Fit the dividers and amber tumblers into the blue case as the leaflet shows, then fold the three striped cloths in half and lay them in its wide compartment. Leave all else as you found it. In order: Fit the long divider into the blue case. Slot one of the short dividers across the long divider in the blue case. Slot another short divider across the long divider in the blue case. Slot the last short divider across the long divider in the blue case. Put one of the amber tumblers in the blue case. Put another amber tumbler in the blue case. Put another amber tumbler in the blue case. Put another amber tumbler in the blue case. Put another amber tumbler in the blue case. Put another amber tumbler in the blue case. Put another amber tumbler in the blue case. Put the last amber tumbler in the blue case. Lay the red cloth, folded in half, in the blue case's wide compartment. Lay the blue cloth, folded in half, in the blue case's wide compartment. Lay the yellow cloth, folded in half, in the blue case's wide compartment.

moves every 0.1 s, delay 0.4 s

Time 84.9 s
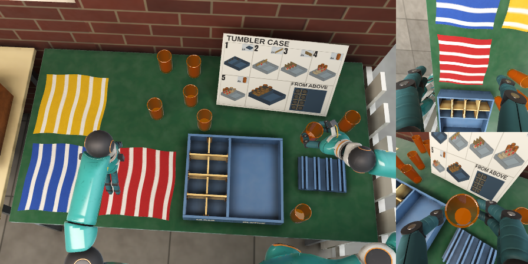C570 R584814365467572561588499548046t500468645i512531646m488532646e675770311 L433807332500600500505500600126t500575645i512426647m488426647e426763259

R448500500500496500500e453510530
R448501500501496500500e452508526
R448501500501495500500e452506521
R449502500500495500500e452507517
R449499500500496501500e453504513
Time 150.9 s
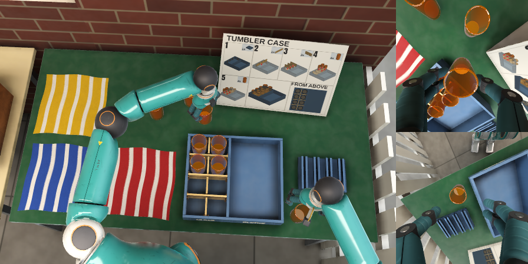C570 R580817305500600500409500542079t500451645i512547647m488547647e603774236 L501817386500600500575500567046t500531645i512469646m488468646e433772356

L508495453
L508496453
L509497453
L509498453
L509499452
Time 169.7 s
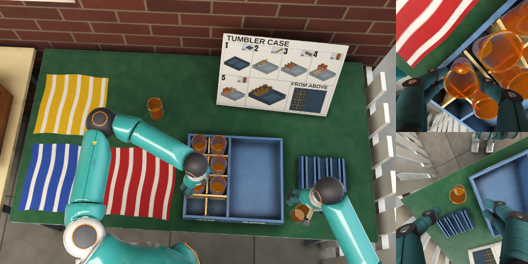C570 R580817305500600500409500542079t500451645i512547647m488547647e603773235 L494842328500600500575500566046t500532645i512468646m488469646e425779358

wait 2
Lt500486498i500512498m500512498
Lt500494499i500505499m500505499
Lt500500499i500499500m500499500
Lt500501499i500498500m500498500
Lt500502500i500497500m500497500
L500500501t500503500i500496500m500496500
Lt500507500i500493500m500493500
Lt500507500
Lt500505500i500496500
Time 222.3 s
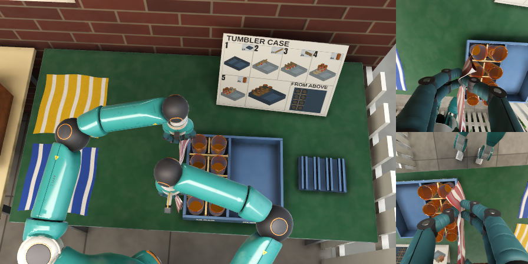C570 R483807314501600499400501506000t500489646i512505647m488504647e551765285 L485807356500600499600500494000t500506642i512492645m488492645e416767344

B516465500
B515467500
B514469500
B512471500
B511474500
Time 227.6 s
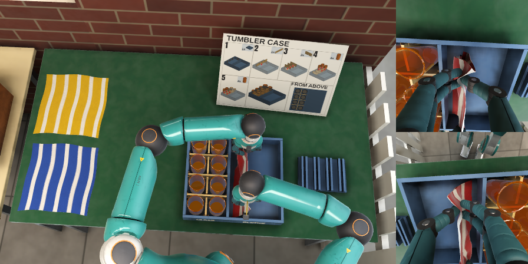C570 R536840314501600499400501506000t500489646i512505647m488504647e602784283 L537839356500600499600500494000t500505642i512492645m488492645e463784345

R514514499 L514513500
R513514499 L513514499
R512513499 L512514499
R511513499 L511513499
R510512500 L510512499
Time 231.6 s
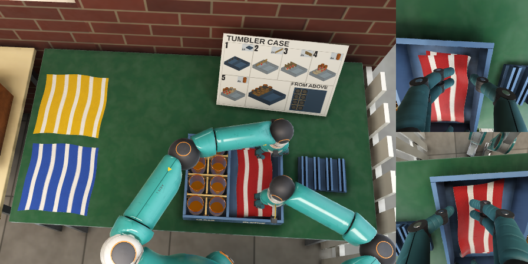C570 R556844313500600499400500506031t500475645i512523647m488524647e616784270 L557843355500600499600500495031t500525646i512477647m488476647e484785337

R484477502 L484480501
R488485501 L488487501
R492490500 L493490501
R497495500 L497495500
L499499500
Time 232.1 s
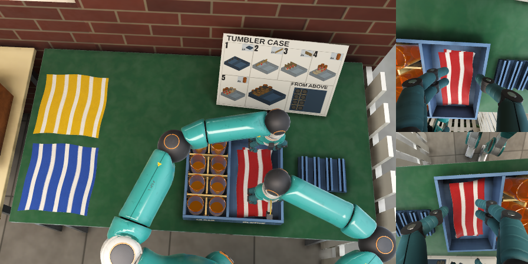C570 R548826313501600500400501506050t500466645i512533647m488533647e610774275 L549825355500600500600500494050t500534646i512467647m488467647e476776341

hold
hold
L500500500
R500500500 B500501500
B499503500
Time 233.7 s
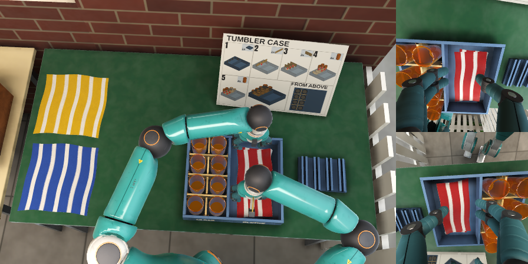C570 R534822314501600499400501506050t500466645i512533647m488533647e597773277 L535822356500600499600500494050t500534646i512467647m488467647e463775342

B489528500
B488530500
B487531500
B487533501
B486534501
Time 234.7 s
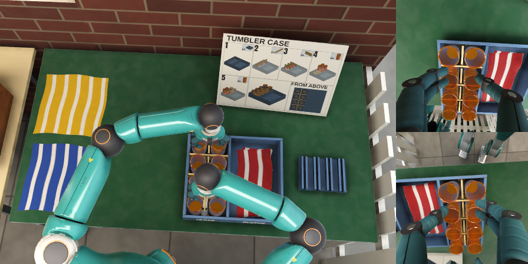C570 R499822315501600499400501506050t500466645i512533647m488533647e562773278 L500822357500600499600500495050t500534646i512467647m488467647e427775343

B484539500
B484539500
B484539500
B484540501
B484540501
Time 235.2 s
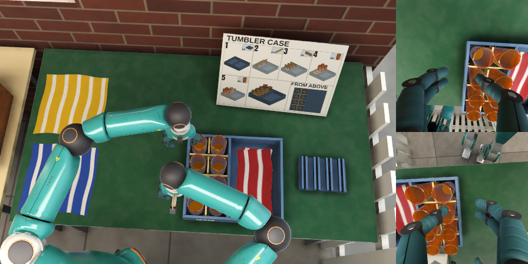C570 R476822316501600499400501506050t500466645i512533647m488533647e539773279 L477822358500600499600500495050t500534646i512467647m488467647e405775343

B484540500
B484539500
B484539500
B484539501
B484538501
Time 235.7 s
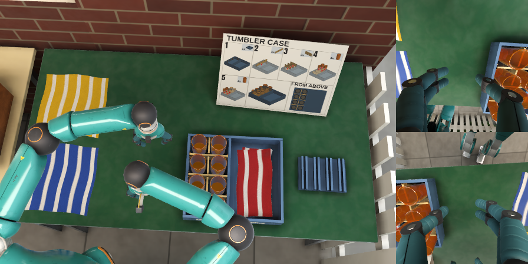C570 R452822316501600499400501505050t500466645i512533647m488533647e516773280 L453822359500600499600500495050t500534646i512467647m488467647e381775344

B485537500
B486536500
B486535500
B486534501
B487532501
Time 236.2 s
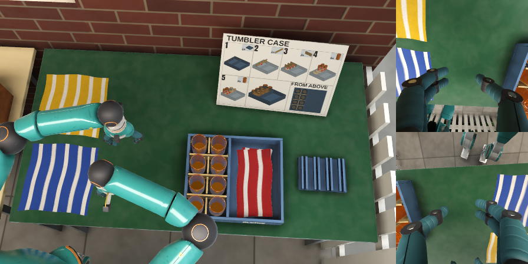C570 R429822317501600499400501505050t500466645i512533647m488533647e493773281 L430822359500600499600500495050t500534646i512467647m488467647e358775344

B487531500
B488530500
B489528500
B489526500
B490525500
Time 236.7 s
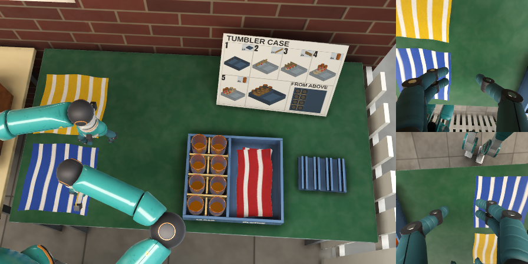C570 R409822317501600499400501505050t500466645i512533647m488533647e473773281 L410822360500600499600500495050t500534646i512467647m488467647e338775345

B491523500
B491521501
B492519501
B493516500
B494514500
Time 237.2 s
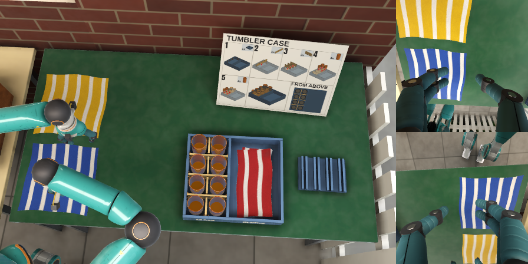C570 R393822318501600499400501505050t500466645i512533647m488533647e457773282 L394822360500600499600500495050t500534646i512467647m488467647e322775345

B495512500
B496510500
B497508500
B498506500
B499503500
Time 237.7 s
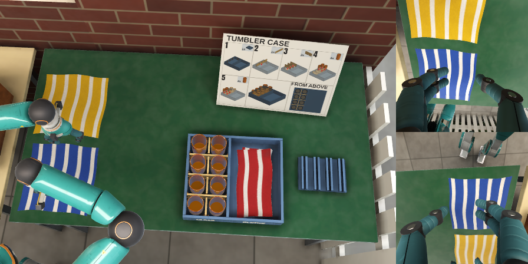C570 R384822318501600499400501505050t500466645i512533647m488533647e448773282 L385822360500600499600500495050t500534646i512467647m488467647e313775345

hold
hold
R496508500 L497508500
R491517500 L492517499
R486526500500500501500 L487527499
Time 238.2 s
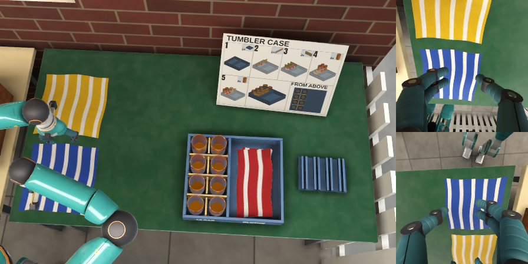C570 R381822318501600499400501505050t500466645i512533647m488533647e445773282 L382822360500600499600500496050t500534646i512467647m488467647e310775345

R484532500 L486531500500500501500
R483535499 L485534499
R483534499501500501500 L485534499
R483534499 L484535499501501501500
R484534499500500501500 L486534498
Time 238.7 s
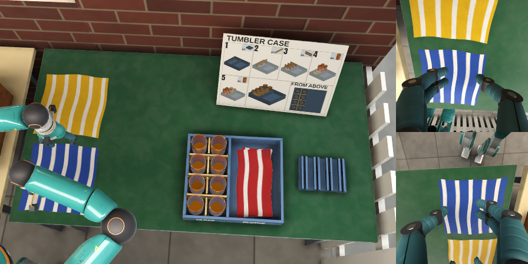C570 R376833318500600499400500505050t500466645i512533647m488533647e442779285 L377833360499600499600501496050t500534646i512467647m488467647e305780347

R488532500 L490531499
R493529500 L494528500
R497522500 L498522500
R499515499e500505499 L500515499
R500508500 L501507500
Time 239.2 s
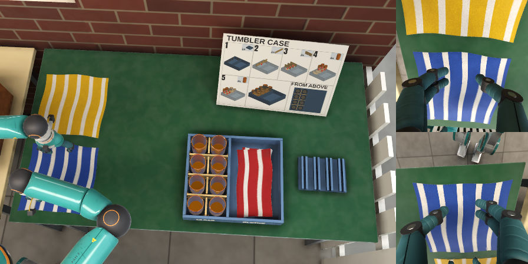C570 R367852318499600500400499505050t500466645i512533647m488533647e436791289 L370851360498600500600502495050t500534646i512467647m488467647e297790349

L500502500
hold
hold
L500500500
R501501499 L500502500
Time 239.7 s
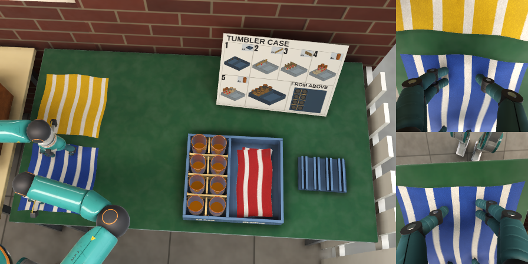C570 R367859318499600500400499505050t500466645i512533647m488533647e435794289 L370858360498600500600502495050t500534646i512467647m488467647e297793348

R500503500 L500503500
R500504500 L500504500
R500503500 L500504500
R500503500 L500504500
R500504500 L500504500
R500504500
Ri500501500
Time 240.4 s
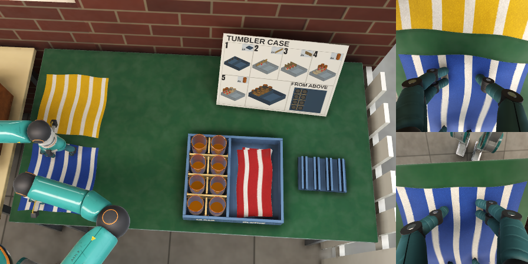C570 R367860318499600500400499505050t500466645i512533647m488533647e436795289 L370860360498600500600502495050t500534646i512467647m488467647e297794348

L499504500
Lt500501500
hold
Ri500502500
Rm500501500 L500504500
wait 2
Rt500504500i500496500m500496500 Lt500495500i500505500m500505500
hold
L500503500
Rt500505500i500495500m500495500 Lt500495500i500505500m500505500
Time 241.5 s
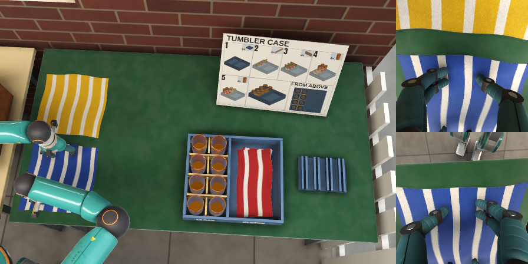C570 R367861318499600500400499505049t500466645i512532646m488533646e436796289 L370860360498600501600502495050t500534645i512467647m488467647e297794348

R501503500 Lt500495500i500505500m500505500
Ri500496500 L499504500t500495500i500505500m500505500
Rt500505500i500496500m500495500 Lt500495500i500505500m500505500
Ri500496500 Lt500495500i500505500m500505500
Rt500505500i500496500m500495500 Lt500495500i500505500m500505500
Rt500505500i500496500m500495500 Lt500495500i500506500m500506500
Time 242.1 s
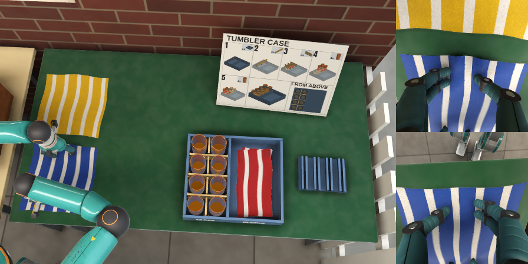C570 R367861318499600500400499505042t500470645i512529646m488529646e436796289 L370860359498600501600502495040t500529646i512473647m488472647e297794348

Rt500505500i500495500 Lt500495500i500506500m500506500
Rt500505500m500495500 Lt500494500i500506500m500506500
Rt500505500i500495500m500495500 L500504501t500494500i500506500m500506500
Rt500505500i500495500m500495500 Lt500494500i500506500m500506500
Rt500505500i500495500m500495500 L500504500t500494500i500506500m500506500
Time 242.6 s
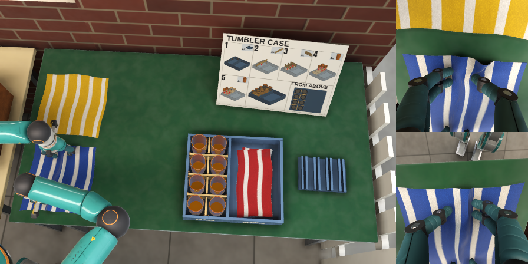C570 R367861318499600500400499505034t500474646i512525646m488525647e436795289 L370860359498600501600502495031t500525646i512478647m488476647e297794348

Rt500505500i500495500m500495500 Lt500494499i500507499m500506499
Rt500506500i500495500m500495500 Lt500494499i500507499m500507499
Rt500506500i500495500m500495500 Lt500494499i500507499
Rt500506500i500495500m500495500 L501503500t500495500m500506500
Rt500506500i500495500m500494500 Lt500496500i500506500m500505500
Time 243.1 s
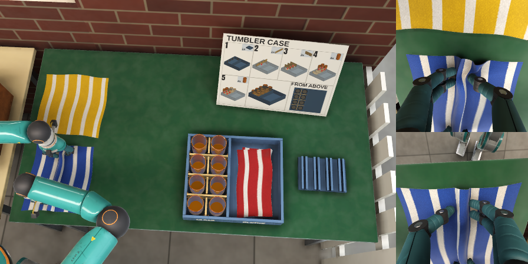C570 R367861318499600500400499505025t500478646i512520647m488520647e436795289 L369859359498600501600502495018t500517646i512483647m488482647e297794348

R500503500t500506500i500494500m500494500 Lt500496500i500505500m500505500
Rt500506500i500494500m500494500 L501504500t500495500i500505500m500501500
R501504500t500506500i500494500m500494500 Lt500495500i500506500
Rt500506499i500493499m500493499 L501504500t500494499i500507499
Rt500507499i500498499m500493499 L501504500t500494497i500506497m500507498
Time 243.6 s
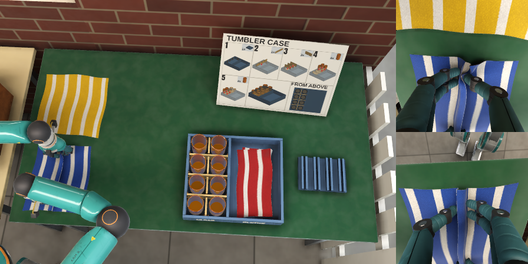C570 R366861318499600500400499505012t500485646i512514647m488515647e435795289 L369860360498600501600503495006t500511646i512490647m488486647e297794348

Rt500507499m500493499 Lt500486493i500513494m500514495
Rm500494499 Lt500478488i500519491m500521492
R502503500t500504498i500494498m500495498 Lt500479488i500518491m500520491
Rt500512493i500487495m500488494 Lm500516492
Rt500520488i500481492m500482491
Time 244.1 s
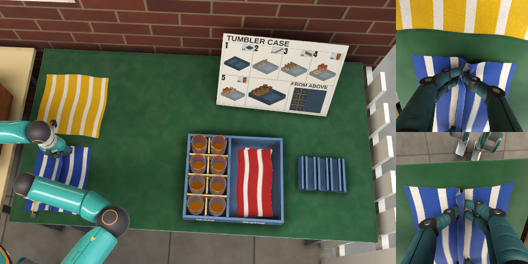C570 R366861318499600500400499505001t500493646i512512647m488510647e435796289 L369860359498600501600502495001t500508645i512492647m488487647e297794348

Rt500522487i500480491m500481491
R501504500 L501504500
hold
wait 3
R501501499 L500502501
R501499499 L500499501
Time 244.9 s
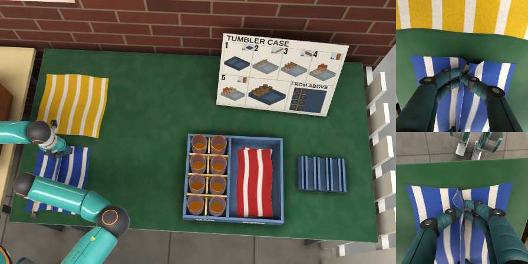C570 R366861318499600500400499505000t500493645i512510647m488508647e435796289 L369860359498600501600502495000t500507645i512491646m488491646e297794348

R501496500 L501496501
R501493500 L501493500
R500490500 L500490500
R500489499 L499489500
R500487499 L500487501
R500485500 L500485501
R500483500 L500483501
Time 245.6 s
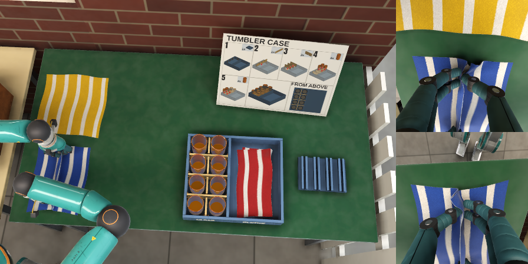C570 R367858318499600500400499505000t500493645i512510647m488509647e436794289 L370857359498600501600502495000t500507645i512491646m488491646e297793349

R500482499 L500482500
R500480499 L500480501
R500479500 L500479501
R500478500 L500479501499500499500
R500478500 L500478501
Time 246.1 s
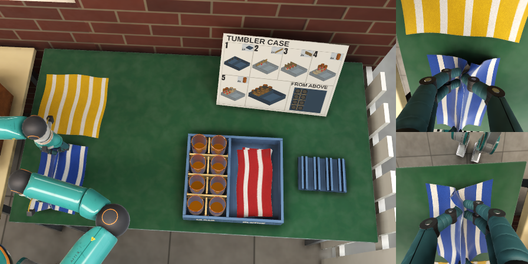C570 R367849318499600500400499505000t500493645i512510647m488509647e436789289 L369848359498600500600502495000t500507645i512491646m488491646e296788349

R500477500 L500477501
R501477499500501499500 L500477501
R501476500 L500476502
R500475500 L499476501m500515493
R500474500 L500474501
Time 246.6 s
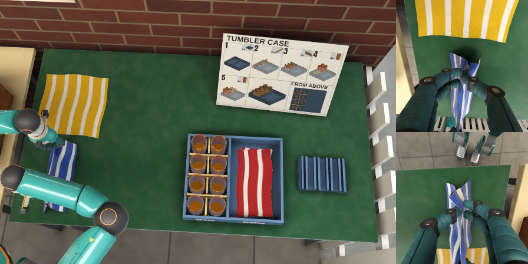C570 R367836318499600500400499505000t500493645i512510647m488509647e436782290 L369836360499600500600501494000t500507645i512491646m488491646e296782349

R500473499 L500472502
R500472499e498481499 L500471501
R501472500 L500473501
R500474500 L500475502500499499500
R500477499 L500477502
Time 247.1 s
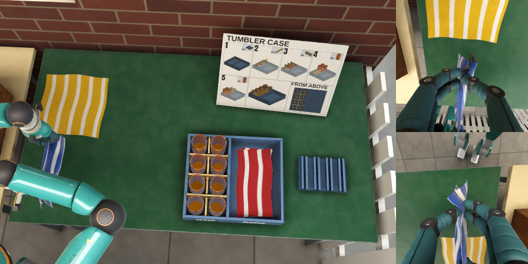C570 R367822318499600500400499506000t500493645i512510647m488509647e436774290 L369822360499600500600501494000t500507645i512491646m488491646e297775349

R500482499 L500482501500500500500
R500488500 L500488501e502488498
R500494499499500499500 L500494501
hold
hold
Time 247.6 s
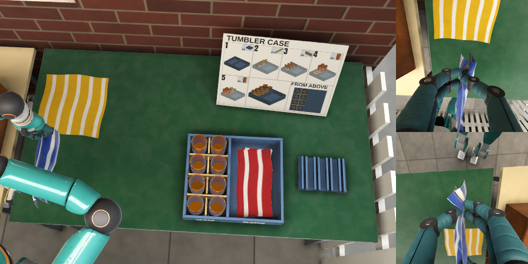C570 R367808318499600500400499506000t500493645i512510647m488509647e435766289 L369808360500600500600500495000t500507645i512491646m488491646e297768348

L500501502
hold
hold
B501498500
B502496500
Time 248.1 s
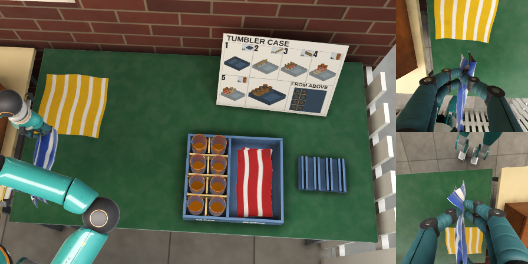C570 R367807317500600500400500506000t500493645i512510647m488509647e434765289 L369807360500600499600500494000t500507645i512491646m488491646e298766348

B503494500
B503491500
B504489500
B505487500
B507485501
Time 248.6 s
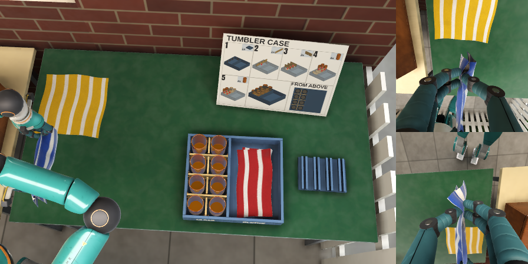C570 R369807318500600500400500506000t500493645i512510647m488509647e436765289 L371807360500600499600500494000t500507645i512491646m488491646e299766348

B508483501
B508481500
B508478500
B509476501
B510475501
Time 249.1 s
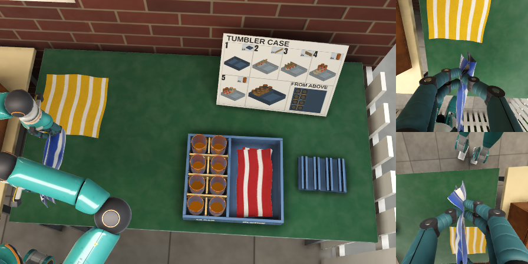C570 R378807318500600500400500506000t500493645i512510647m488509647e444765289 L380807360500600499600500495000t500507645i512491646m488491646e307766348

B511474500
B512472500
B513470501
B513468501
B514467500
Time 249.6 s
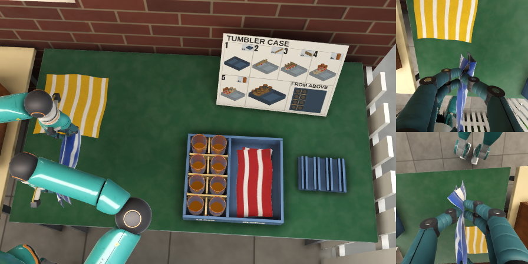C570 R391807317500600500400500506000t500493645i512510647m488509647e458765289 L393807360500600499600500495000t500507645i512491646m488491646e321766347

B514466500
B514465501
B515464501
B516463501
R500501500 B516462501
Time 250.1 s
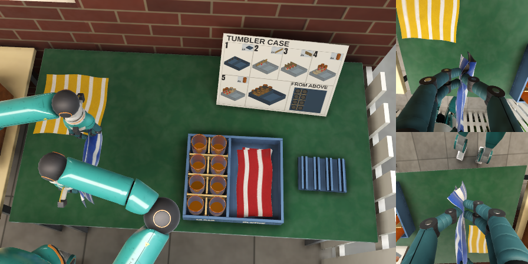C570 R410807317500600500400500506000t500493645i512510647m488509647e477765289 L412807360500600499600500495000t500507645i512491646m488491646e340766347

B516462501
B516461500
B516460500
B516460501
B516460501
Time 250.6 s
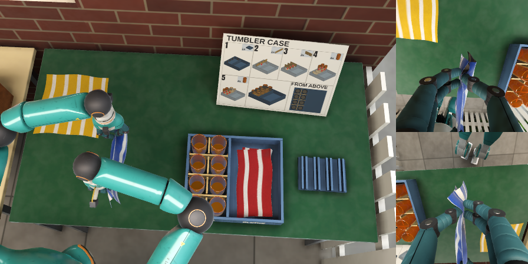C570 R432807317500600500400500505000t500493645i512510647m488509647e499765290 L434807360500600499600500495000t500507645i512491646m488491646e362766347

B517460501
B517461501
B516461501
B516461501
B516461501
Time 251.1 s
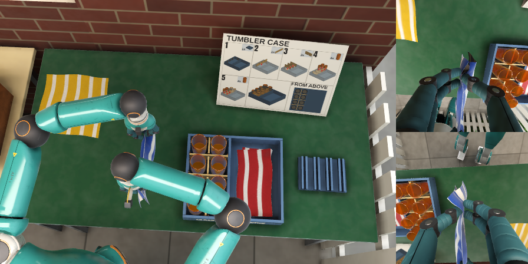C570 R455807317500600500400500505000t500493645i512510647m488509647e523765290 L457807360500600499600500495000t500507645i512491646m488491646e386766347

B516462500
B515463500
B515464501
B515465501
B514466501
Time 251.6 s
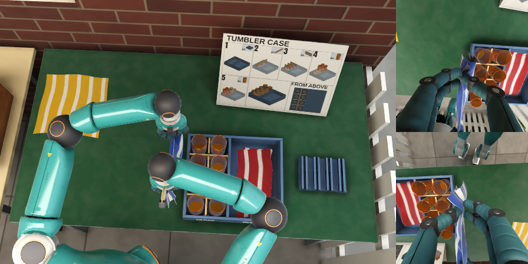C570 R479807317500600500400500505000t500493645i512510647m488509647e546765290 L480807360500600499600500496000t500507645i512491646m488491646e409766347

B514467501
B513468500
B512469500
B512471501
B511473501
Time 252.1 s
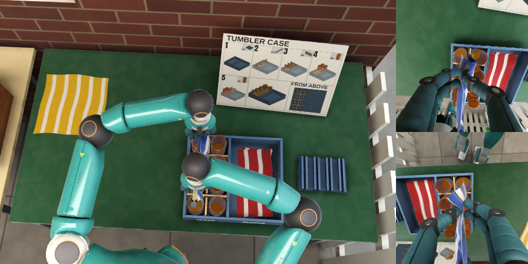C570 R499807318500600500400500504000t500493645i512510647m488509647e566765291 L500807360500600499600500496000t500507645i512491646m488491646e429766347

B510475500
B510477500
B509479501
B508480501
B507482500
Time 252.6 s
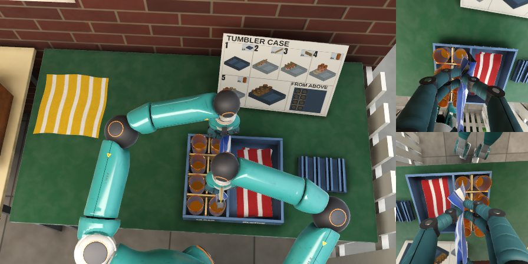C570 R516807318500600500400500504000t500493645i512510647m488509647e583765291 L517807360500600499600500496000t500507645i512491646m488491646e446766346

B507484500
B506487500
B505489500
B504491500
B503493500
